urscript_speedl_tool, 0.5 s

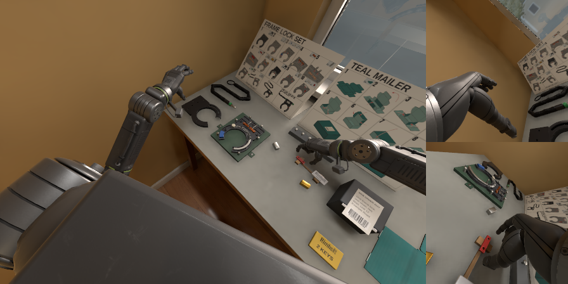R 364 549 283, 0 100 0, -55 0 84, 35, tips 12 7 105, 12 72 105, 5 36 62, -8 34 56, -18 33 51. L -96 368 484, 28 71 64, -28 70 -65, 81, tips 13 10 103, 18 -89 104, 3 -90 105, -11 -90 102, -24 -88 86. Base. Camera 1366, 0 84 54, 100 0 0

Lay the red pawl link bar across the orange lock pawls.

speedl(in_tool([0.010, 0.001, 0.027, 0.01, -0.01, 0.00]), a=5) # right
rq_move(146) # right
set_thumb([0.000, 0.000, 0.000]) # right
set_index([0.000, 0.000, 0.000]) # right
set_middle([0.000, 0.000, 0.000]) # right
set_ring([0.000, 0.000, 0.000]) # right
set_little([0.000, 0.000, 0.000]) # right
speedl(in_tool([0.000, 0.000, 0.000, 0.00, 0.00, 0.00]), a=5) # left
rq_move(0) # left
set_thumb([0.000, 0.000, 0.000]) # left
set_index([0.000, 0.000, 0.000]) # left
set_middle([0.000, 0.000, 0.000]) # left
set_ring([0.000, 0.000, 0.000]) # left
set_little([0.000, 0.000, 0.000]) # left
set_base([0.000, 0.000, 0.000])
